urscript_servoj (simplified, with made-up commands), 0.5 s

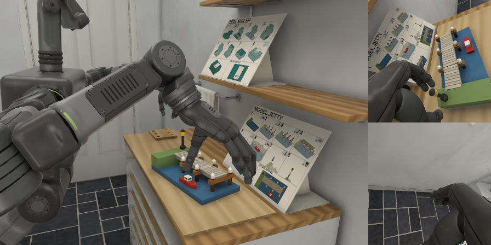R joints 115 87 -85 123 -107 92 -124, 399 -422 1053, 0 0 -100, 91 -42 0, 96, tips 15 -12 123, 21 106 124, 4 106 125, -13 107 122, -28 104 102. L joints 78 82 -60 121 99 -66 -8, 401 289 985, 0 0 -100, -69 72 0, 42, tips 15 -18 124, 24 -75 126, 6 -75 125, -10 -41 66, -21 -39 59. Torso joints 246. Base. Camera 242 -919 1295, 18 95 -27, 98 -18 0
right: servoj([2.0037, 1.5267, -1.4755, 2.1415, -1.8705, 1.5994, -2.1558])
right: rq_move(0)
right: set_thumb([0.015, -0.012, 0.123])
right: set_index([0.021, 0.106, 0.124])
right: set_middle([0.004, 0.106, 0.125])
right: set_ring([-0.013, 0.107, 0.122])
right: set_little([-0.028, 0.104, 0.102])
left: servoj([1.3604, 1.4265, -1.0534, 2.1111, 1.7311, -1.1474, -0.1362])
left: rq_move(144)
left: set_thumb([0.015, -0.018, 0.124])
left: set_index([0.024, -0.075, 0.126])
left: set_middle([0.006, -0.075, 0.125])
left: set_ring([-0.010, -0.041, 0.066])
left: set_little([-0.021, -0.039, 0.059])
set_torso([0.246])
set_base([0.000, 0.000, 0.0000])

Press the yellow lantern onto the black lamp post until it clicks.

right: servoj([2.0056, 1.5259, -1.4739, 2.1412, -1.8698, 1.6019, -2.1563])
left: servoj([1.3648, 1.8764, -1.1473, 2.2601, 2.1669, -1.1424, -0.7713])
left: set_middle([0.006, -0.076, 0.125])
set_torso([0.245])
